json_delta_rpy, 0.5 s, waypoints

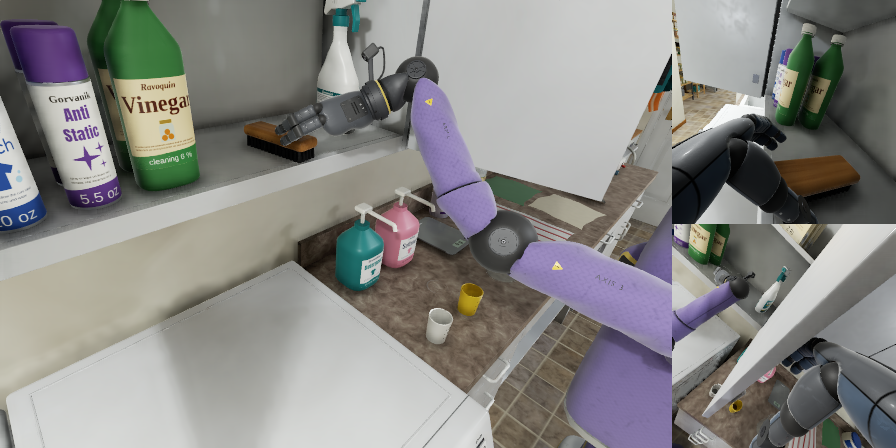R 282 54 1664, 0 0 -100, 100 0 0, 83, tips 17 -11 104, 26 92 107, 7 92 107. L 684 428 1473, 79 16 -59, 19 -98 0, 83, tips 17 11 104, 26 -92 107, 7 -92 107. Camera 179 836 1670, 61 -60 -52, -68 -73 5

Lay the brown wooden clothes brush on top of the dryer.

{"right": {"position": {"x": -0.3, "y": 0.3, "z": 0.3}, "rotation": {"roll": 0.1, "pitch": -0.1, "yaw": 0.0}}, "left": {"position": {"x": 9.2, "y": 0.4, "z": -26.3}, "rotation": {"roll": 0.0, "pitch": 0.0, "yaw": -0.1}, "grip": 0.61, "thumb": {"thumb_x": 0.2, "thumb_y": -19.2, "thumb_z": 1.4}, "index": {"index_x": 0.0, "index_y": 19.7, "index_z": 0.1}, "middle": {"middle_x": 0.0, "middle_y": 19.7, "middle_z": 0.1}}}
